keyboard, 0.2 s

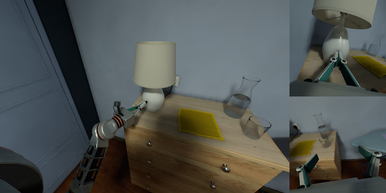R 615 268 113, 24 45 86, 97 -6 -24, 144. L -10 373 533, 64 0 77, 77 0 -64, 0. Camera 466, 0 51 86, 100 0 0

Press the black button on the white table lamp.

L> d2 w4
